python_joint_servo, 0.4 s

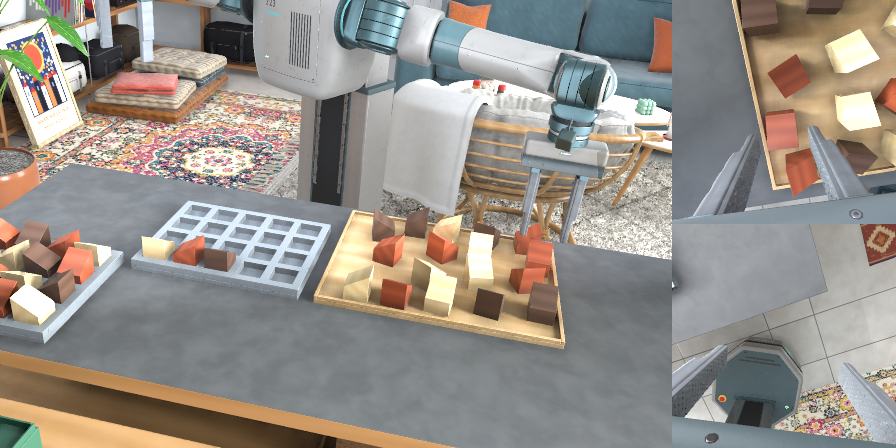R joints 107 29 -80 108 -69 102 -97, 514 -93 257, 0 0 -100, 0 -100 0, 128. L joints 109 109 -96 95 85 -103 12, 285 765 89, 0 -1 -100, 43 -90 1, 56. Torso joints 620. Base. Camera 1329 1114 620, -70 -54 -47, -64 77 7
right.servo_j([1.875, 0.500, -1.403, 1.892, -1.212, 1.774, -1.690])
right.gripper.move(0.128)
left.servo_j([1.908, 1.897, -1.672, 1.662, 1.490, -1.795, 0.206])
left.gripper.move(0.056)
torso.move(0.620)
base.move(0.000, 0.000, 0.000)

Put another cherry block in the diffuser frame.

left.servo_j([1.905, 1.900, -1.676, 1.665, 1.482, -1.788, 0.205])
